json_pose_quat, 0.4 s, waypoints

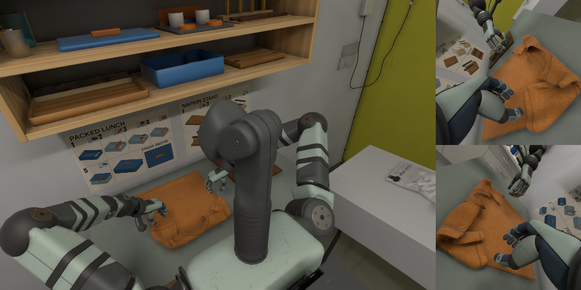R 485 -164 78, 6 7 -100, 35 93 8, 31, tips 12 17 104, 18 61 105, 3 61 105, -11 61 102. L 483 95 78, 7 -6 -100, -35 94 -8, 30, tips 13 -18 105, 18 -61 105, 4 -61 105, -11 -61 102. Base. Camera -167 189 800, 72 -42 -55, -53 -84 -6
{"right": {"position": [0.485, -0.164, 0.078], "rotation": [0.026, 0.179, 0.983, 0.038], "gripper": 0.031, "thumb": [0.012, 0.017, 0.104], "index": [0.018, 0.061, 0.105], "middle": [0.003, 0.061, 0.105], "ring": [-0.011, 0.061, 0.102]}, "left": {"position": [0.483, 0.095, 0.078], "rotation": [0.031, -0.177, 0.983, -0.035], "gripper": 0.030, "thumb": [0.013, -0.018, 0.105], "index": [0.018, -0.061, 0.105], "middle": [0.004, -0.061, 0.105], "ring": [-0.011, -0.061, 0.102]}, "base": [0.000, 0.000, 0.000]}

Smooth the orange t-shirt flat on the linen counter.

{"right": {"position": [0.403, -0.165, 0.057], "rotation": [-0.004, 0.052, 0.999, -0.001]}, "left": {"position": [0.399, 0.089, 0.059], "rotation": [0.001, -0.050, 0.999, 0.003]}}
